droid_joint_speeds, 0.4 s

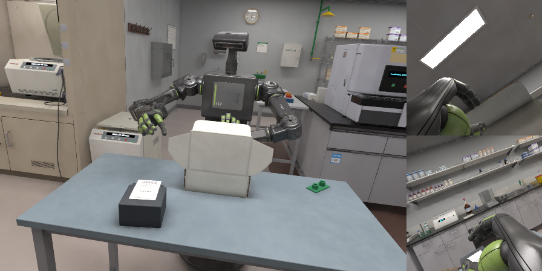R joints 46 51 -45 105 1 -38 123, 645 -220 1066, 71 61 -34, 70 -62 36, 32, tips 15 23 124, 24 70 125, 6 70 125, -9 40 66, -21 39 59. L joints 70 18 -106 102 -64 -102 103, 535 8 1067, 100 0 6, 6 -2 -100, 29, tips 16 -26 124, 24 -70 125, 7 -70 125, -10 -41 59, -21 -40 54. Torso joints 397. Base. Camera 1467 27 1342, -94 -10 -31, -13 99 7

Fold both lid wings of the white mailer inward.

[0.00, 0.00, 0.00, 0.00, 0.00, 0.00, 0.00, 0.66, 0.000, 0.000, 0.000, 0.000, 0.000, 0.000, 0.000, 0.000, 0.000, 0.000, 0.000, 0.000, 0.000, 0.000, 0.000, -0.13, 0.52, 0.40, 0.60, 0.27, 0.26, 0.27, 0.66, 0.000, 0.000, 0.000, 0.001, 0.014, 0.003, 0.001, 0.010, 0.003, 0.000, -0.001, 0.002, 0.002, 0.000, 0.003, 0.000, 0.000, 0.000, 0.000]
